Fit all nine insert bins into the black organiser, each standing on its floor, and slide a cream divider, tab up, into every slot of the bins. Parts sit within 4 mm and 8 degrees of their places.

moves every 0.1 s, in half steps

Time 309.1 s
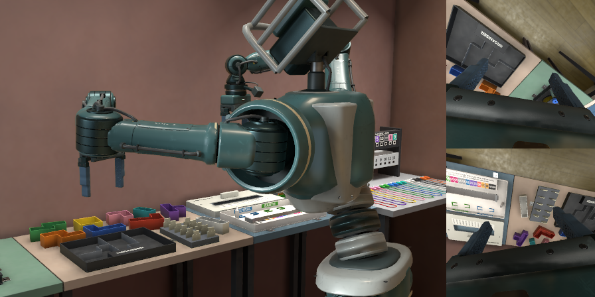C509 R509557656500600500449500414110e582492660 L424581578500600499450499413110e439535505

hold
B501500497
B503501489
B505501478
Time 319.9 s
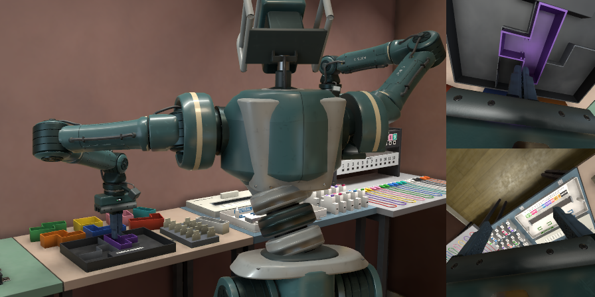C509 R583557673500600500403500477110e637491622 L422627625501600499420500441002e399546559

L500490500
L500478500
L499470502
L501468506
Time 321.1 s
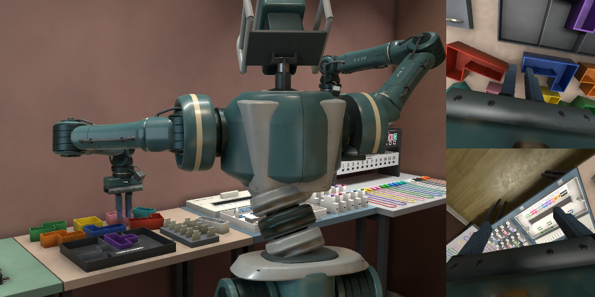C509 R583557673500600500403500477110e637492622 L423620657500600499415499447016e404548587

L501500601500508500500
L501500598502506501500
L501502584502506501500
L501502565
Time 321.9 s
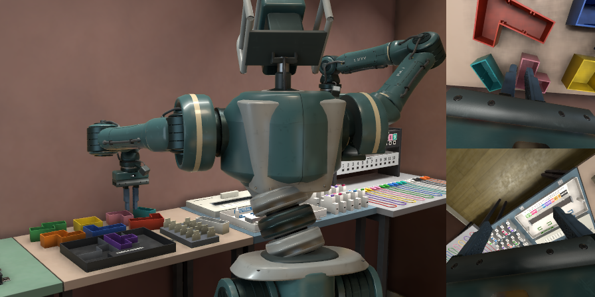C509 R583557673500600500403500477110e637492622 L423621683499600499412499452016e417552610

L500500500
hold
L500502500
L500514500
L500526500e506506506
L502530501e507508507
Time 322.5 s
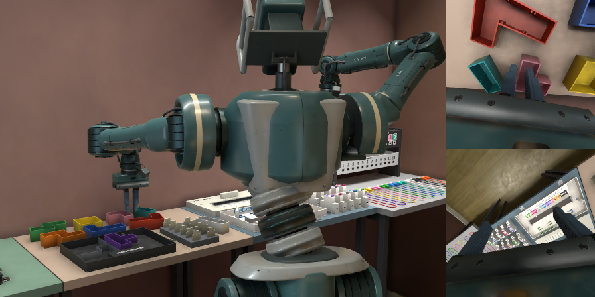C509 R583557673500600500403500477110e637492622 L423624683499600499412499452016e418553610

L500526500e506508506
L498516499
hold
L500500500
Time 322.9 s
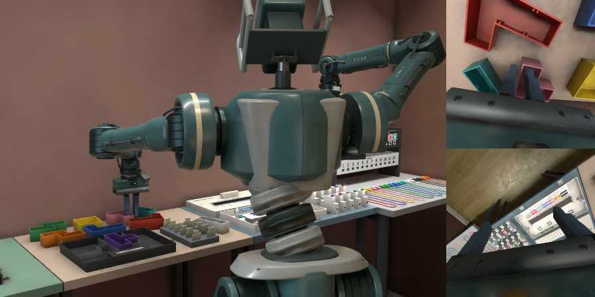C509 R583557673500600500403500477110e637492622 L423627683499600500412499452016e419554611

L500500500500500500484
hold
hold
hold
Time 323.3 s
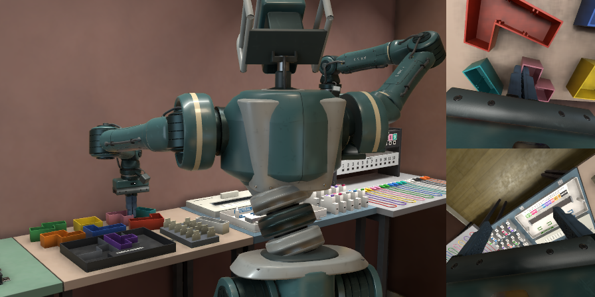C509 R583557673500600500403500477110e637492622 L423628683499600500412499452001e419554611

L500498500
L500490500
L501480498
L501458487
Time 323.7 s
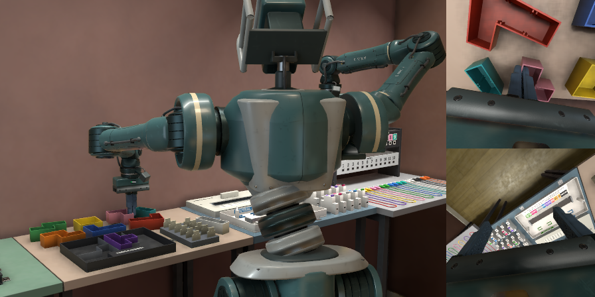C509 R583557673500600500403500477110e637492622 L423625683499600499412499452001e418553610

L504442472500498500500
L507448445500496500500
L511466421498494499500
L513484406498492499500
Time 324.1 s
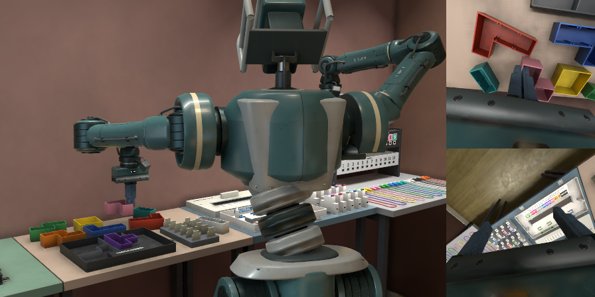C509 R583557673500600500403500477110e637492622 L424616674499600500413499450001e410548599

L515496400500492500500e461488417
L515502395498492499500e466488413
L515502395498492499500e473492413
L515502400498494499500e479494418
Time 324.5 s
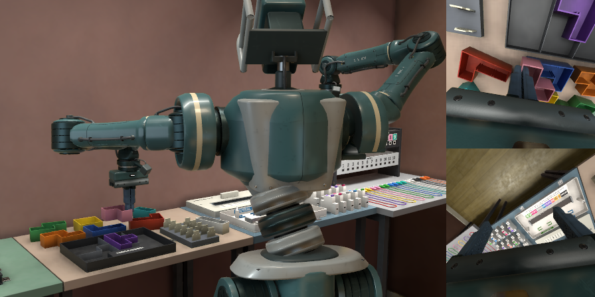C509 R583557673500600500403500477110e637492622 L428615650500600499417499445001e402546581

L514502404498494499500
L511502421498494499500
L509502442498494499500
L505508467
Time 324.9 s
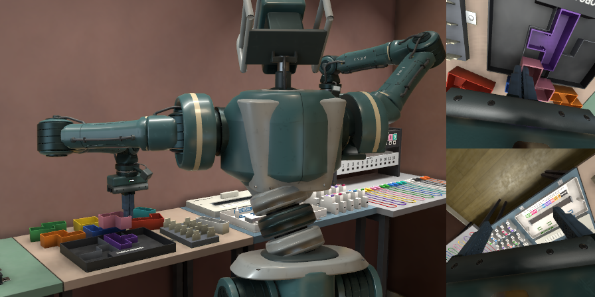C509 R583557673500600500403500477110e637492622 L430615632500600499419500441001e399545566

L500512488
hold
L500502500
hold
hold
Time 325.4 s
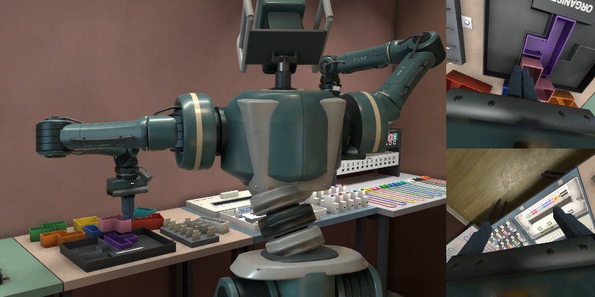C509 R583557673500600500403500477110e637492622 L430616631500600499420500441001e399545564

hold
L501502498
L501506498502502501500
L500510500
L500512500500500500500
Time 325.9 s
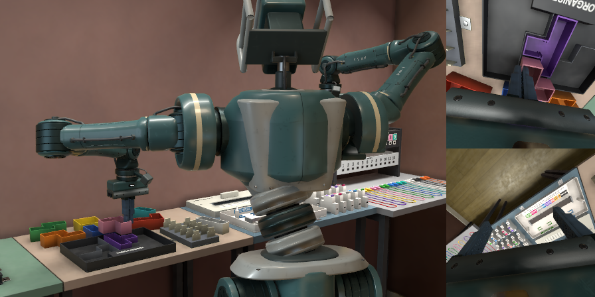C509 R583557673500600500403500477110e637492622 L430618630500600499419500441001e399545564

L500512500
L500510500
L500510500
L500510500
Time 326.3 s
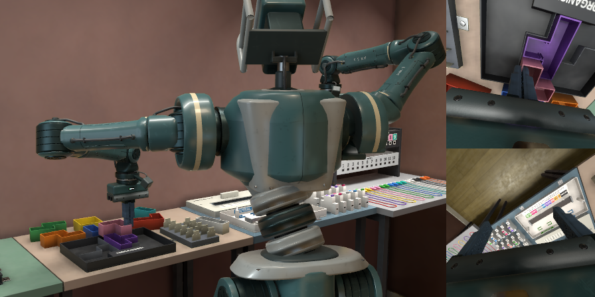C509 R583557673500600500403500477110e637492622 L430620630500600499419500441001e399546565

L500510500
L500510500
L500510500
L500510500
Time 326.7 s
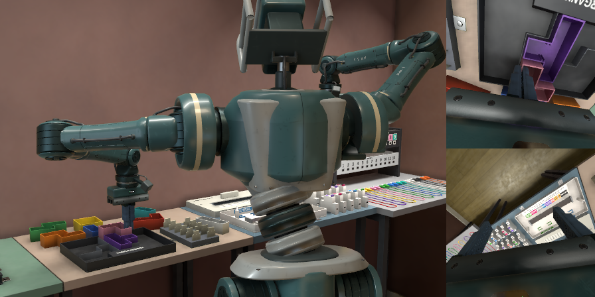C509 R583557673500600500403500477110e637492622 L430622630500600499419500441001e399547565

L500510500
L500510500
L500510500
L500510500
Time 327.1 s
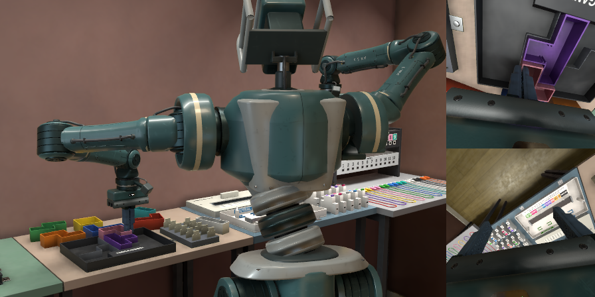C509 R583557673500600500403500477110e637492622 L430625630500600499419500441001e399547566

L500510500
L500510500
L500508500
L500506500
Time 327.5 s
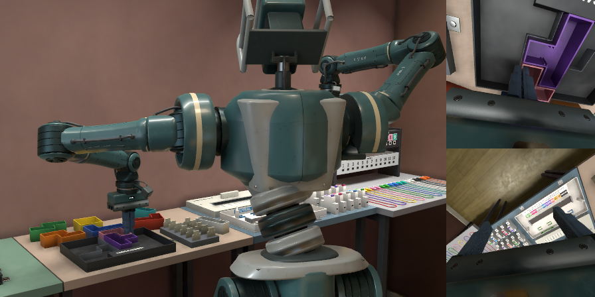C509 R583557673500600500403500477110e637492622 L430627630500600499419500441001e399548566

hold
hold
L500502500500500500515
L500498500
L500490500
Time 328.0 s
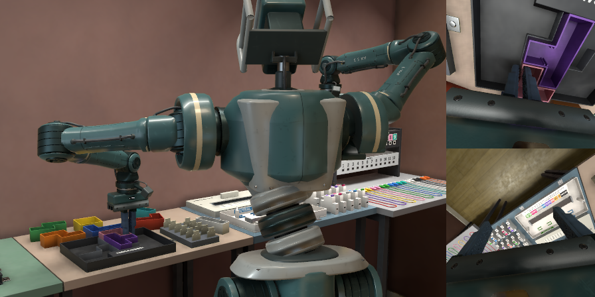C509 R583557673500600500403500477110e637492622 L430627630500600499419500441013e399548566

L500480500
L500470500
L501468506500496500500
L503478521500482500500
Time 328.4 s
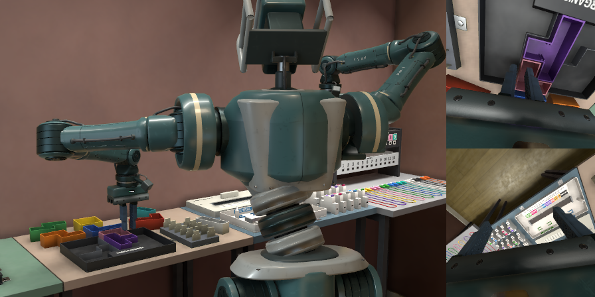C509 R583557673500600500403500477110e637492622 L430622630500600499419500441016e399547565

L506492539500468500500
L506500564500448500500e508504565
L511500583500430500500
L512498591500422500500
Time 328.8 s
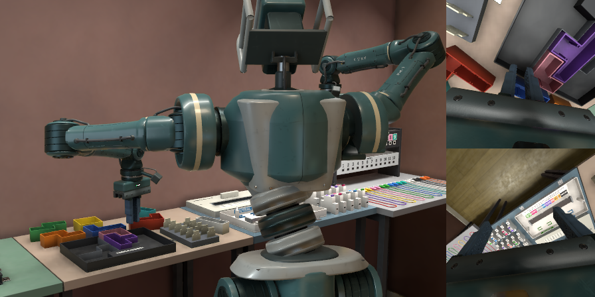C509 R583557673500600500403500477110e637492622 L432620644500600499448499415016e401548578

L513500594500418500500
L512500596502418501500
L512500591502422501500e534506577
L509500578500432500500e535502571
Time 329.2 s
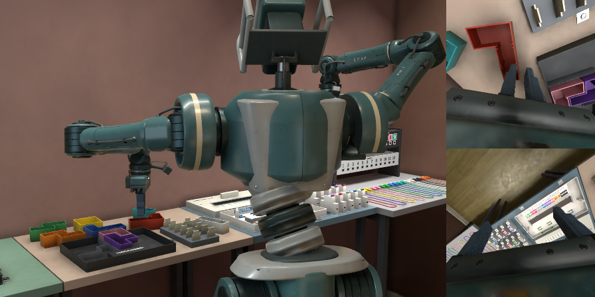C509 R583557673500600500403500477110e637492622 L435620664500600499506499400016e408550596

L508500562500446500500
L504504538502468501500
L502508516502486501500
L500506504
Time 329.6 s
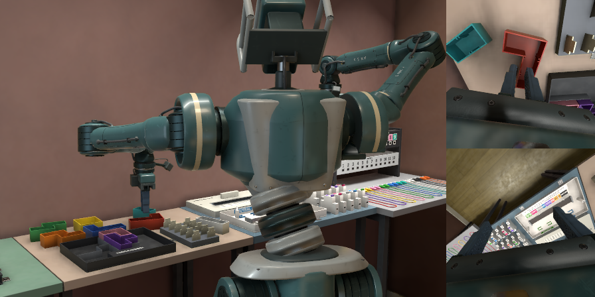C509 R583557673500600500403500477110e637492622 L436621674500600499533499406016e413551604

hold
hold
hold
L498514496
L499528494
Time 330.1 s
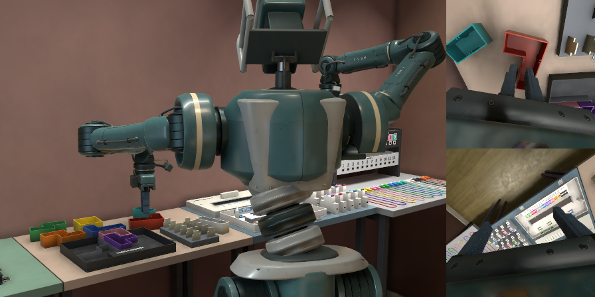C509 R583557673500600500403500477110e637492622 L436622673500600499533499405016e413552604

L498530496
L500524500
L500516500
L500506500501500498484
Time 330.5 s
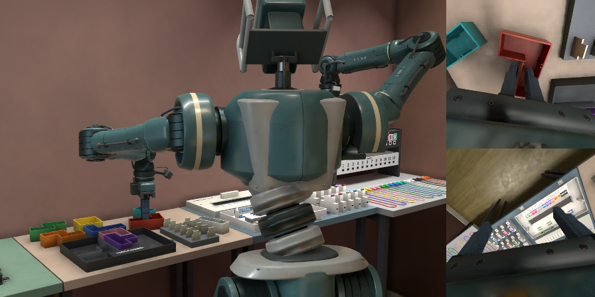C509 R583557673500600500403500477110e637492622 L436627673500600499533499405016e413554604

hold
hold
hold
L500498500
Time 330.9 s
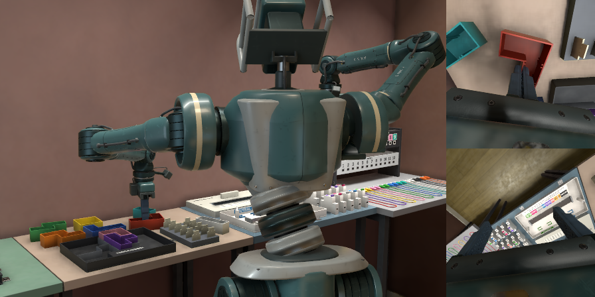C509 R583557673500600500403500477110e637492622 L436627673500600500533499405001e413554604

L500490500
L498478499500502500500
L495458492500512500500
L490442482500526500500
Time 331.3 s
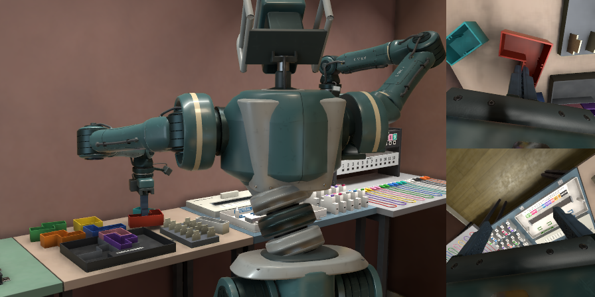C509 R583557673500600500403500477110e637492622 L435623672500600499529499404001e412552602

L480450465500548500500
L470468450500568500500e471476453
L466486442500578500500
L465494439500584500500
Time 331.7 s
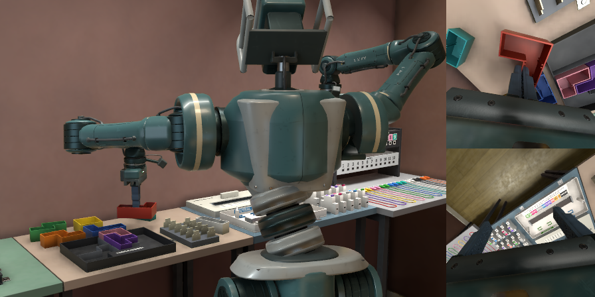C509 R583557673500600500403500477110e637492622 L429615663500600500483500401001e406548592

L467500441500586500500
L464502441498586499500
L464500441497584501500
L465500439500586500500
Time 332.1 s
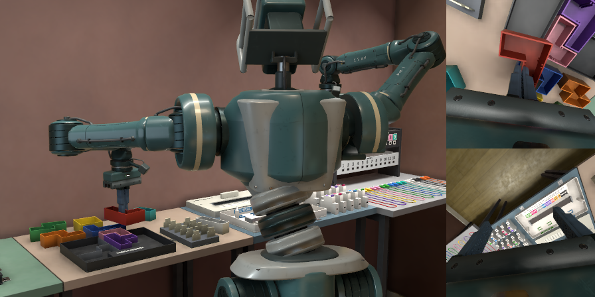C509 R583557673500600500403500477110e637492622 L422615650500600499427500432001e401547579

L467500441500586500500
L464500441500584500500
L465500439498586499500
L465500439498586499500
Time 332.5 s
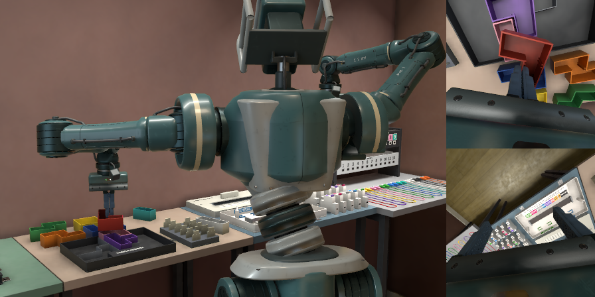C509 R583557673500600500403500477110e637492622 L414615637501600499401501489001e399545564

L465500439500586500500
L465500439500586500500
L465500439499586502500
L466500442499582502500
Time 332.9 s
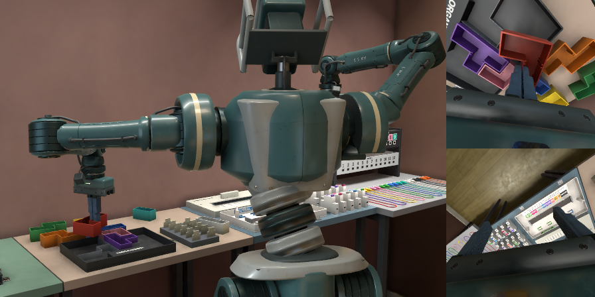C509 R583557673500600500403500477110e637492622 L407615625501600499410501544001e399543551

L473500454498568499500
L481500466498550499500
L488506482500528500500
L494510494500510500500
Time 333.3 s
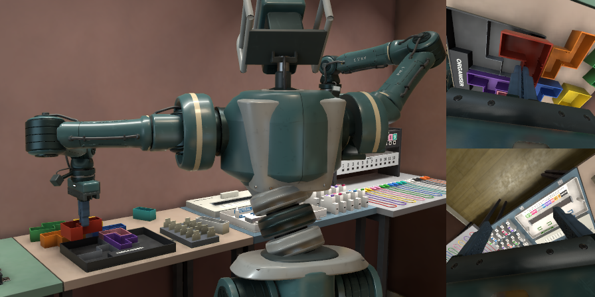C509 R583557673500600500403500477110e637492622 L402615616501600499440501580001e401541544

hold
L500502500
hold
hold
L500502500502502501500
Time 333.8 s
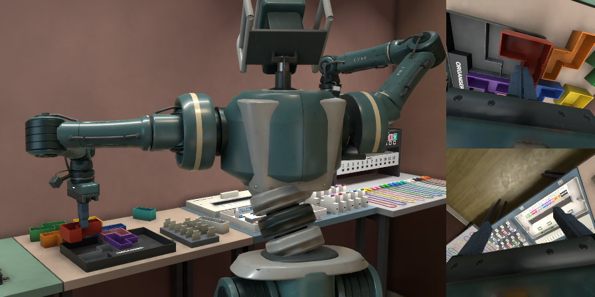C509 R583557673500600500403500477110e637492622 L401616616501600499440501580001e401541544

L502502501
L502506501
L500508500
L500510500
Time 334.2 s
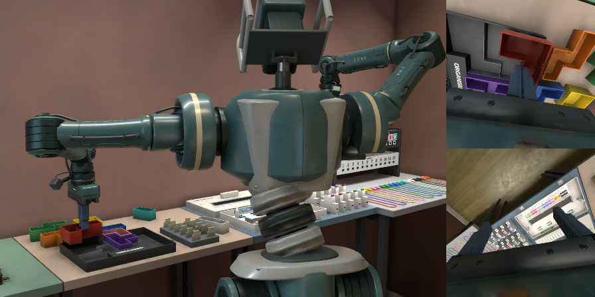C509 R583557673500600500403500477110e637492622 L401618616500600499441501581001e401541544

L500512500
L500512500
L500510500
L500510500
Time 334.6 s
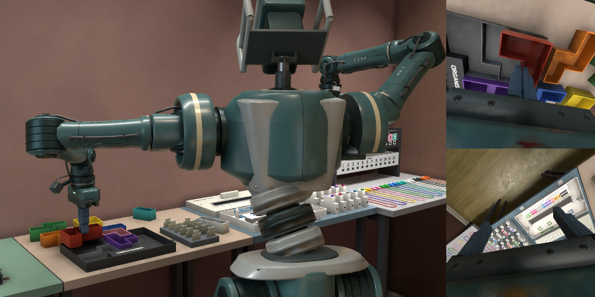C509 R583557673500600500403500477110e637492622 L401620616500600499441501581001e400542544

L500510500
L500510500
L500510500
L500510500
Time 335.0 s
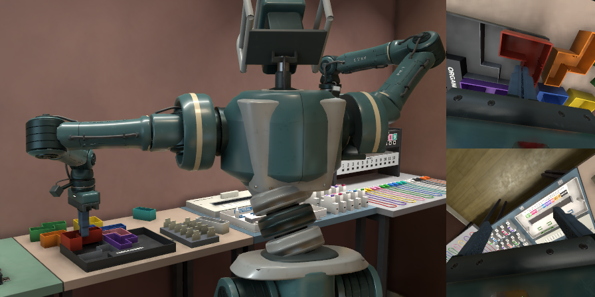C509 R583557673500600500403500477110e637492622 L402622616500600499441501581001e400542545

L500510500
L500510500
L500510500
L500510500
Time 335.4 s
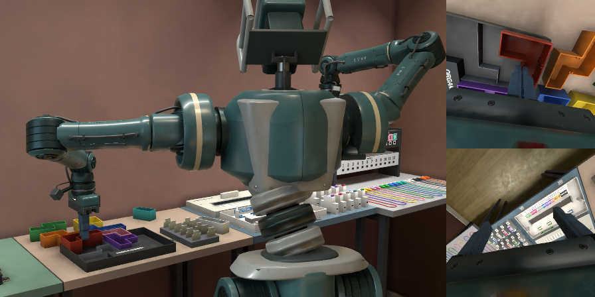C509 R583557673500600500403500477110e637492622 L402625616500600499441501581001e400542546

L500510500
L500510500
L500508500
L500506500
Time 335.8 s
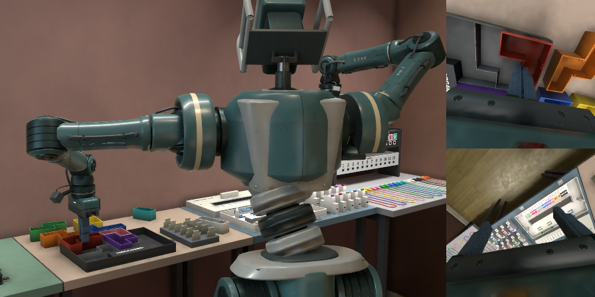C509 R583557673500600500403500477110e637492622 L402627616500600499441501581001e400543547

hold
hold
L500502500500500500515
L500498500
L500490500
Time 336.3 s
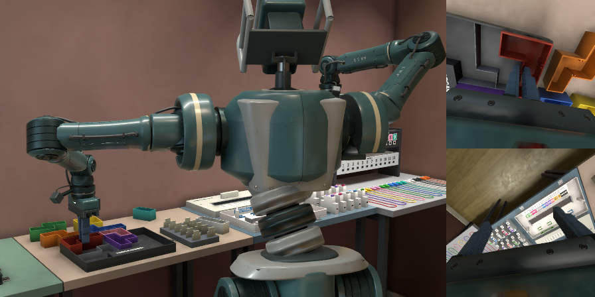C509 R583557673500600500403500477110e637492622 L402627616500600499441501581012e400543547

L500478500
L500470500
L495468504500496500500
L483480515500480500500
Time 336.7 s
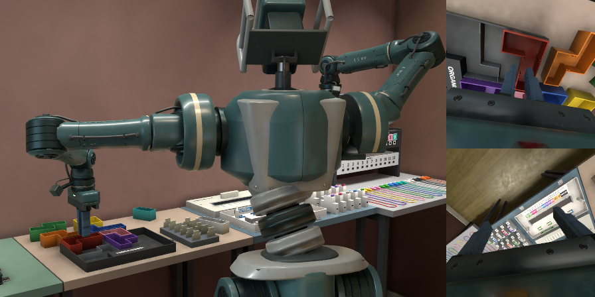C509 R583557673500600500403500477110e637492622 L401621616500600499440501580016e400542545

L469494530500462500500
L452500548500440500500
L440500559500426500500
L435500563500418500500
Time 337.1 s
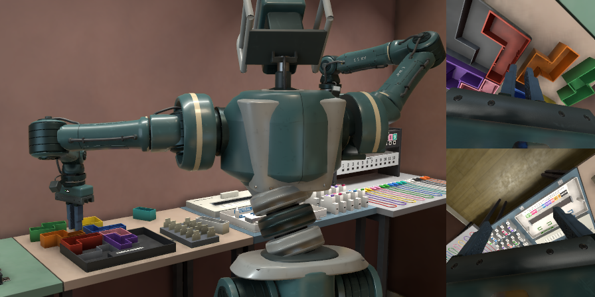C509 R583557673500600500403500477110e637492622 L391620626500600499413501548016e399545554

L434500565500416500500
L433500566500416500500
L437500564502420501500e506510580
L444500557501428503500
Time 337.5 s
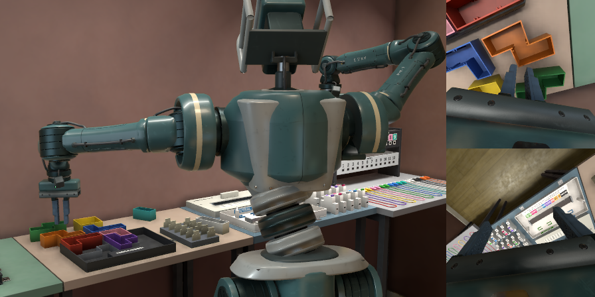C509 R583557673500600500403500477110e637492622 L377620640501600499401501488016e400548571

L455500544499444502500
L472506525500466500500
L486508510502484501500
hold
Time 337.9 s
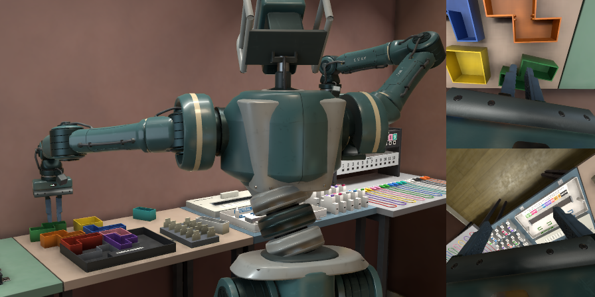C509 R583557673500600500403500477110e637492622 L371621647501600499409500460016e402550581

hold
L500500500
hold
L499502502
L499514502499500502500
L498526503
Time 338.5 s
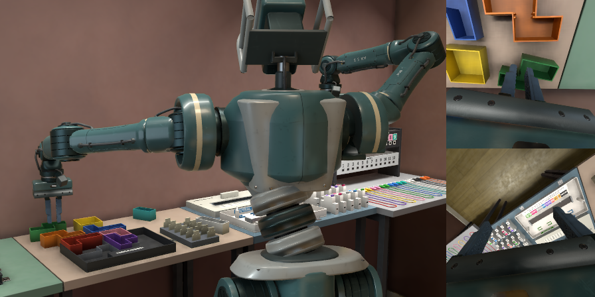C509 R583557673500600500403500477110e637492622 L370622647500600499409500459016e402551581

L498530503
L499526502
L500514500
L500504500
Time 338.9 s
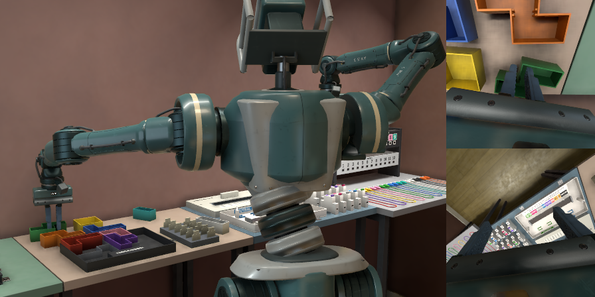C509 R583557673500600500403500477110e637492622 L370627648500600499409499459016e403553583

hold
L500500500500500500484
hold
hold
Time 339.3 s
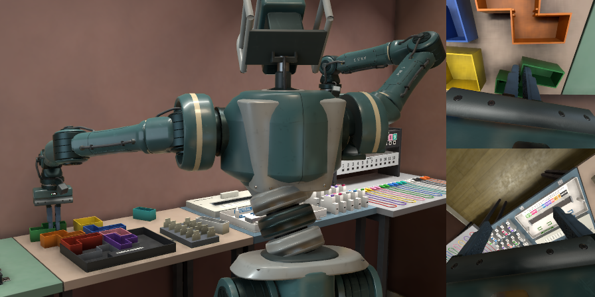C509 R583557673500600500403500477110e637492622 L370627648500600499409499459005e403553583

hold
hold
L500492500
L501480498
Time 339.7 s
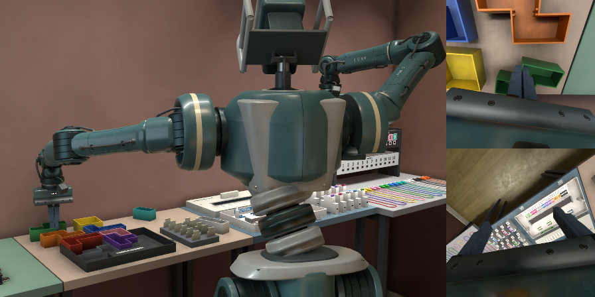C509 R583557673500600500403500477110e637492622 L370627648500600499409499459001e403553583

L502458497
L507442493
L523448479500496500500
L539466461500494500500
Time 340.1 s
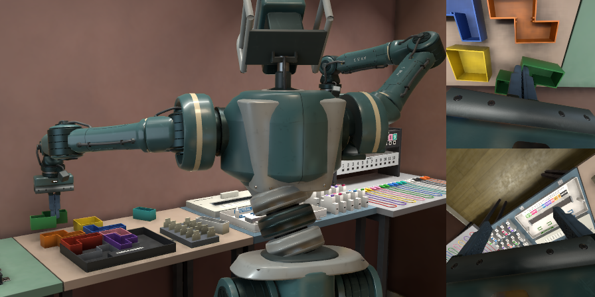C509 R583557673500600500403500477110e637492622 L373617645499600499409499458001e401549577

L556484446500492500500
L570494436500490500500
L576500430498488499500
L577502428498488499500
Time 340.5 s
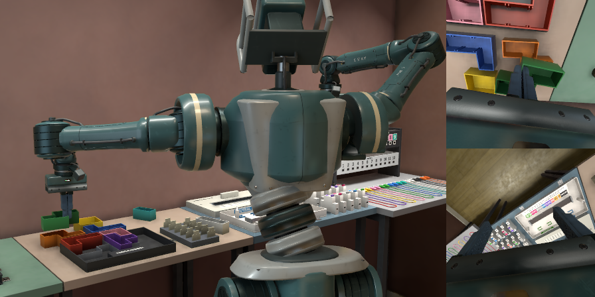C509 R583557673500600500403500477110e637492622 L387615632499600499412499452001e399545559

L577502428499488497500
L577502428499490497500
L576502427498490499500
L572502432498490499500
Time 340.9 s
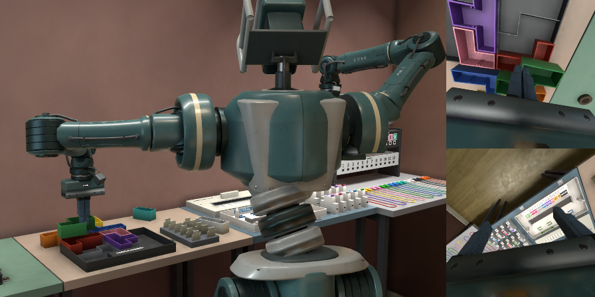C509 R583557673500600500403500477110e637492622 L403615616499600499417499445001e401541543

L560502444499490497500
L543502459
L524506477500496500500
L508510491
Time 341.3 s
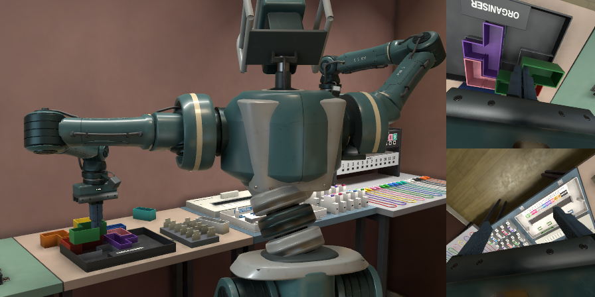C509 R583557673500600500403500477110e637492622 L413615606500600499420499441001e403538536

L501510498
hold
hold
hold
L502500501
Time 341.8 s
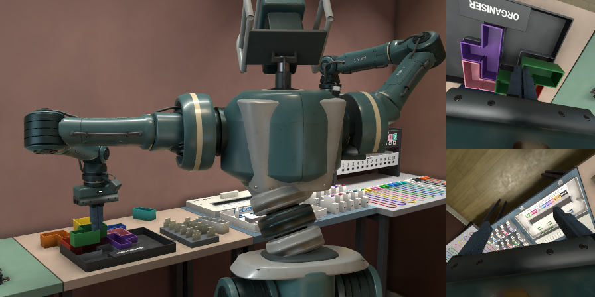C509 R583557673500600500403500477110e637492622 L413616606500600499420499440001e403538536

L503502502
L502506501501500498500
L500510500
L500510500
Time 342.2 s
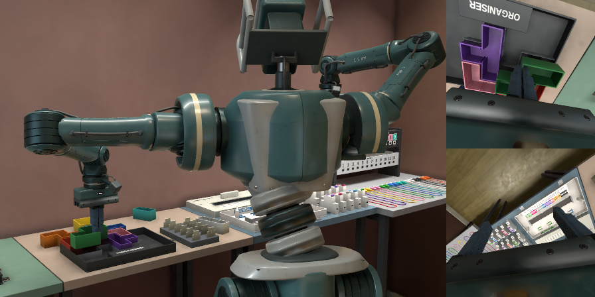C509 R583557673500600500403500477110e637492622 L413618606501600499420500440001e403538536

L499510502
L499512502
L500512500
L500510500
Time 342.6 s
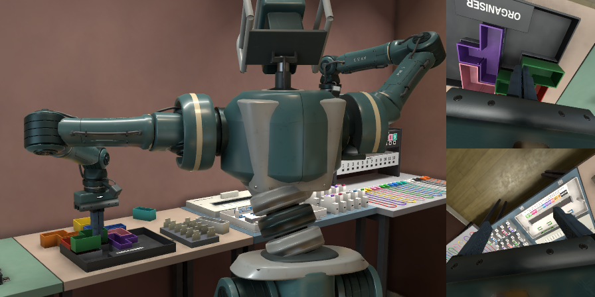C509 R583557673500600500403500477110e637492622 L413620606501600499420500440001e402539537

L500510500
L500512500
L500512500
L500510500
